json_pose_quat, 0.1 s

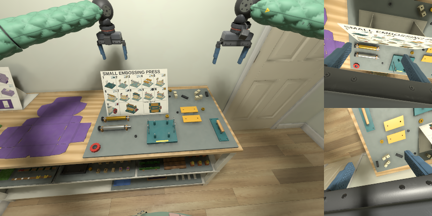R 722 -311 404, -1 0 -100, 0 100 0, 110. L 839 261 374, 0 0 -100, 0 -100 0, 110. Base. Camera 146 -1 665, 71 0 -71, 0 -100 0
{"right": {"position": [0.722, -0.311, 0.404], "rotation": [0.003, 0.000, -1.000, 0.000], "gripper": 0.110}, "left": {"position": [0.839, 0.261, 0.374], "rotation": [0.001, -1.000, 0.000, 0.002], "gripper": 0.110}, "base": [0.000, 0.000, 0.000]}

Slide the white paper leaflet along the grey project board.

{"right": {"position": [0.721, -0.312, 0.405], "rotation": [0.002, 0.000, -1.000, 0.000]}, "left": {"position": [0.838, 0.260, 0.376]}, "base": [0.018, -0.024, 0.047]}
